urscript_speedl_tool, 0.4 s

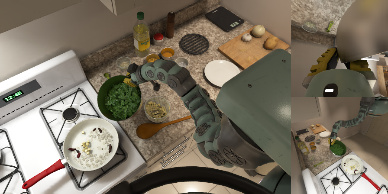R -86 717 563, -62 71 34, -33 16 -93, 1. Camera 935, -2 84 55, 100 2 0

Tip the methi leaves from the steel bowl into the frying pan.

speedl(in_tool([-0.018, 0.011, 0.011, -0.10, 0.01, -0.10]), a=5)
rq_move(255)
